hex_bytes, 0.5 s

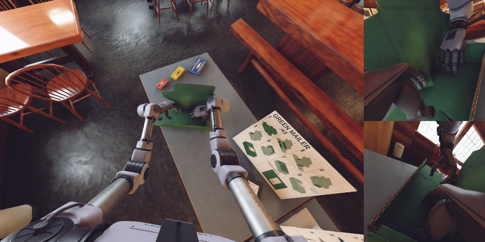R 114 795 326, -2 100 -6, -98 0 19, 59, tips 14 9 124, 24 84 125, 5 82 125, -14 85 121, -36 85 109. L -61 772 360, 36 93 -11, -59 14 -79, 49, tips 15 -14 124, 23 -78 125, 5 -79 126, -14 -80 122, -35 -79 109. Base. Head 8 68. Camera 1613, 0 93 37, 100 0 0

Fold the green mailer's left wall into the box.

80080080080080080056380E80080080080080080081B7FD8008008008008008007F68107F37EF80E8087B58008008007FC7F3800800800800800800800800800800800800800800800
